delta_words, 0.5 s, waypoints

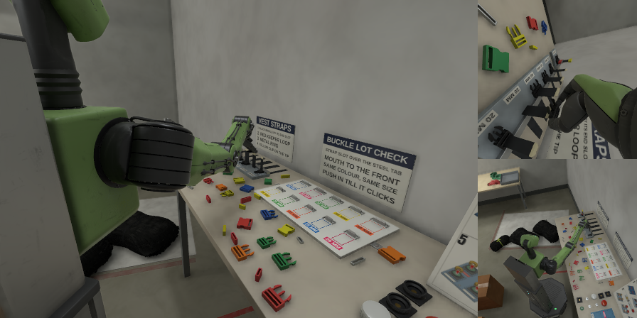R 71 325 1116, 59 74 32, -47 0 88, 19, tips 15 24 124, 15 69 125, 6 45 63, -10 43 56. Base. Camera 439, 0 32 95, 100 -1 0

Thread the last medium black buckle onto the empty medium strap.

R left 1 down 5 away 3 tipaway 0 close 15t501510498i502490498m500499501r500500500 B500500500
